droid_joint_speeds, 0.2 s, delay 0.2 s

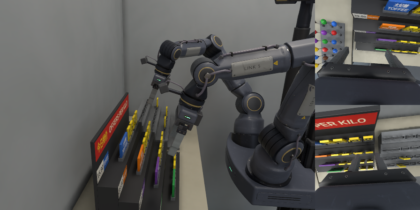R joints -5 36 45 79 -54 79 54, 527 -29 283, 34 0 -94, -1 -100 0, 42. L joints 19 -3 12 102 -18 59 -5, 424 333 274, 34 0 -94, 0 -100 0, 107. Torso joints 473. Base. Camera 421 1008 620, 7 -94 -33, -100 -8 2

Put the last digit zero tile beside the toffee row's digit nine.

[-0.03, -0.25, 0.09, 0.33, 0.15, -0.01, 0.22, 0.10, 0.00, 0.01, 0.00, 0.00, 0.00, 0.00, 0.00, 0.03, 0.001, 0.000, 0.000, 0.00]
